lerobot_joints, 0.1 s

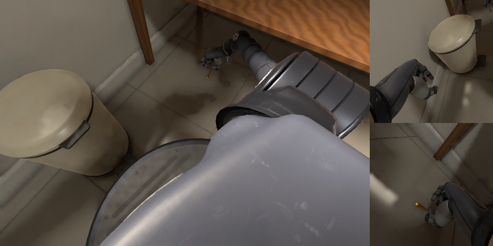R joints 4 46 13 58 78 -60 -65, 447 -583 43, 0 0 -100, 93 36 0, 8, tips 18 30 107, 18 63 108, 6 43 75, -10 40 66, -21 39 60. L joints 64 94 -48 129 100 -64 3, 400 315 414, 0 0 -100, -82 57 0, 10, tips 15 -29 124, 15 -64 125, 7 -44 74, -10 -40 66, -21 -39 60. Torso joints 31. Base. Head -45 65. Camera 93 -43 720, 30 -30 -91, -71 -71 0
{"right_j1.pos": 3.8, "right_j2.pos": 45.8, "right_j3.pos": 13.1, "right_j4.pos": 57.8, "right_j5.pos": 77.6, "right_j6.pos": -59.9, "right_j7.pos": -65.1, "right_grip.pos": 8, "right_thumb_x.pos": 17.6, "right_thumb_y.pos": 30.5, "right_thumb_z.pos": 106.6, "right_index_x.pos": 17.9, "right_index_y.pos": 63.4, "right_index_z.pos": 107.9, "right_middle_x.pos": 6.3, "right_middle_y.pos": 43.2, "right_middle_z.pos": 74.5, "right_ring_x.pos": -9.9, "right_ring_y.pos": 40.1, "right_ring_z.pos": 66.0, "right_little_x.pos": -21.3, "right_little_y.pos": 39.3, "right_little_z.pos": 60.0, "left_j1.pos": 63.6, "left_j2.pos": 93.9, "left_j3.pos": -48.2, "left_j4.pos": 129.5, "left_j5.pos": 99.6, "left_j6.pos": -63.8, "left_j7.pos": 2.9, "left_grip.pos": 10, "left_thumb_x.pos": 15.0, "left_thumb_y.pos": -29.0, "left_thumb_z.pos": 124.1, "left_index_x.pos": 15.1, "left_index_y.pos": -64.3, "left_index_z.pos": 125.3, "left_middle_x.pos": 6.5, "left_middle_y.pos": -43.8, "left_middle_z.pos": 73.8, "left_ring_x.pos": -9.8, "left_ring_y.pos": -40.1, "left_ring_z.pos": 66.2, "left_little_x.pos": -21.1, "left_little_y.pos": -39.4, "left_little_z.pos": 59.9, "t1.pos": 31.3, "forward.pos": 0.0, "left.pos": 0.0, "turn_left.pos": 0.0, "pan.pos": -45.1, "tilt.pos": 65.0}

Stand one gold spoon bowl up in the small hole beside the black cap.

{"right_j1.pos": 6.0, "right_j2.pos": 44.5, "right_j3.pos": 12.3, "right_j4.pos": 53.0, "right_j5.pos": 77.9, "right_j6.pos": -58.9, "right_j7.pos": -69.0, "right_grip.pos": 9, "right_thumb_x.pos": 17.5, "right_thumb_y.pos": 29.6, "right_thumb_z.pos": 106.4, "right_index_x.pos": 17.7, "right_index_y.pos": 62.7, "right_index_z.pos": 107.7, "right_middle_x.pos": 6.3, "right_middle_y.pos": 43.3, "right_middle_z.pos": 74.6, "right_ring_x.pos": -9.9, "right_ring_y.pos": 40.1, "right_ring_z.pos": 65.8, "right_little_x.pos": -20.4, "right_little_y.pos": 39.3, "right_little_z.pos": 59.6, "left_j1.pos": 63.6, "left_j2.pos": 93.9, "left_j3.pos": -48.2, "left_j4.pos": 129.5, "left_j5.pos": 99.6, "left_j6.pos": -63.8, "left_j7.pos": 2.8, "left_grip.pos": 10, "left_thumb_x.pos": 15.0, "left_thumb_y.pos": -29.4, "left_thumb_z.pos": 124.3, "left_index_x.pos": 14.9, "left_index_y.pos": -64.5, "left_index_z.pos": 125.3, "left_middle_x.pos": 6.5, "left_middle_y.pos": -43.8, "left_middle_z.pos": 73.4, "left_ring_x.pos": -9.9, "left_ring_y.pos": -40.6, "left_ring_z.pos": 65.6, "left_little_x.pos": -21.7, "left_little_y.pos": -39.1, "left_little_z.pos": 59.1, "t1.pos": 31.2, "forward.pos": 0.1, "left.pos": 0.0, "turn_left.pos": 0.0, "pan.pos": -44.9, "tilt.pos": 65.1}
